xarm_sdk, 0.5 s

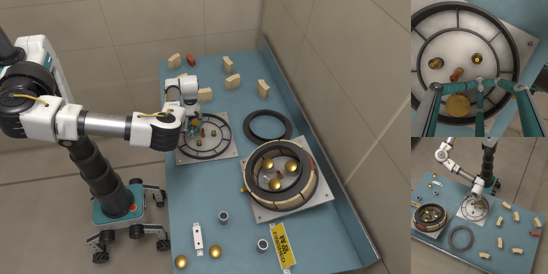R 496 66 59, -4 -2 -100, -99 13 3, 8, tips 0 -8 198, 10 6 199, -9 6 199. Base. Camera 448 -792 1086, 8 62 -78, 98 -18 -4
arm.set_servo_cartesian([495.5, 66.3, 58.9, 178.1, -1.4, -97.7])
arm.set_gripper_position(37)
arm.move_thumb(0.0, -8.5, 198.4)
arm.move_index(9.6, 5.7, 199.0)
arm.move_middle(-9.2, 6.1, 198.9)
base.move(0.0, 0.0, 0.0)

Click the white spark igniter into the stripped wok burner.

arm.set_servo_cartesian([495.1, 66.0, 59.0, 178.2, -1.4, -97.7])
arm.set_gripper_position(96)
arm.move_thumb(0.0, -16.7, 198.8)
arm.move_index(15.4, 9.7, 199.6)
arm.move_middle(-16.2, 10.3, 199.5)
base.move(0.1, -0.1, 0.0)
